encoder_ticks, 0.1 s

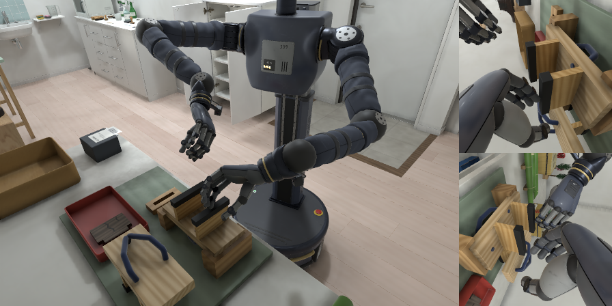R joints 105 31 -116 109 26 -44 27, 620 -46 212, 77 -23 -60, 29 96 0, 37, tips 15 21 124, 21 73 125, 3 73 125, -12 73 122, -28 76 109. L joints 58 27 -45 65 -85 52 64, 737 119 171, 79 -24 -56, 28 96 -1, 36, tips 15 -21 124, 19 -72 125, 4 -73 125, -12 -73 122, -28 -76 110. Torso joints 686. Base. Camera 1143 417 661, -70 -44 -55, -50 86 -5
3238,2395,726,3291,2341,1548,2351,37,15,21,124,21,73,125,3,73,125,-12,73,122,-28,76,109,2713,2360,1539,2783,1084,2639,2778,36,15,-21,124,19,-72,125,4,-73,125,-12,-73,122,-28,-76,110,686,0,0,2048

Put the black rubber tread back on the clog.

3236,2393,725,3285,2341,1552,2350,38,15,20,124,21,73,125,4,73,125,-12,73,121,-27,75,109,2714,2349,1547,2770,1064,2653,2780,37,15,-21,124,21,-74,126,4,-72,125,-12,-74,122,-28,-76,110,686,0,0,2048
